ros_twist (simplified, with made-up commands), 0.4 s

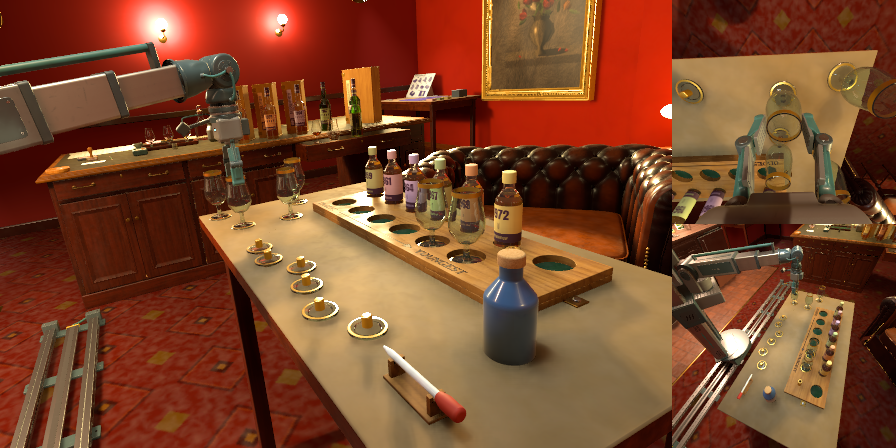R 612 -362 119, 0 1 -100, 80 60 1, 45. Base. Camera -310 -791 309, 93 21 -31, 19 -98 -9

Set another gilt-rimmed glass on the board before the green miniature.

twist: {linear: {x: -0.004, y: -0.015, z: 0.047}, angular: {x: 0.00, y: 0.00, z: 0.00}}
gripper: {position: 0.036}
cmd_vel: {linear: {x: 0.000, y: 0.000}, angular: {z: 0.000}}
